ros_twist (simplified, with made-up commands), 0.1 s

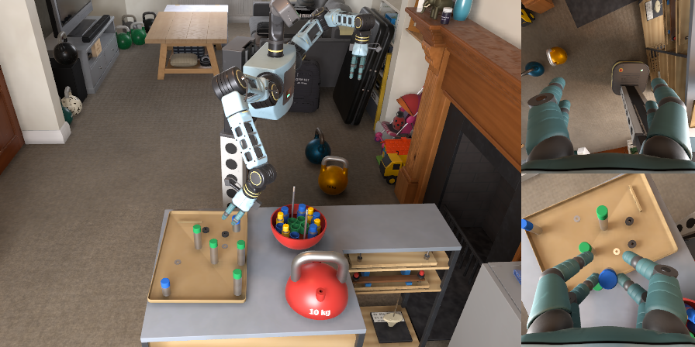R 82 -608 192, -48 4 -88, 9 100 0, 38, tips 19 -27 131, 19 27 131, -19 20 131, -19 -19 132. L 367 271 427, 0 0 -100, 0 -100 0, 112, tips 19 66 131, 19 -66 131, -19 -66 131, -19 66 131. Base. Camera 504 -1710 1158, -24 80 -56, 96 30 2

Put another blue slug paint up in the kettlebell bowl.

right_twist: {linear: {x: 0.165, y: 0.170, z: -0.014}, angular: {x: 0.00, y: 0.01, z: -1.27}}
right_gripper: {position: 0.037}
right_thumb: {thumb_x: 0.000, thumb_y: 0.000, thumb_z: 0.000}
right_index: {index_x: 0.000, index_y: 0.000, index_z: 0.000}
right_middle: {middle_x: 0.000, middle_y: 0.000, middle_z: 0.000}
right_ring: {ring_x: 0.000, ring_y: 0.000, ring_z: 0.000}
left_twist: {linear: {x: 0.000, y: 0.000, z: 0.000}, angular: {x: 0.00, y: 0.00, z: 0.00}}
left_gripper: {position: 0.112}
left_thumb: {thumb_x: 0.000, thumb_y: 0.000, thumb_z: 0.000}
left_index: {index_x: 0.000, index_y: 0.000, index_z: 0.000}
left_middle: {middle_x: 0.000, middle_y: 0.000, middle_z: 0.000}
left_ring: {ring_x: 0.000, ring_y: 0.000, ring_z: 0.000}
cmd_vel: {linear: {x: 0.000, y: 0.000}, angular: {z: 0.00}}
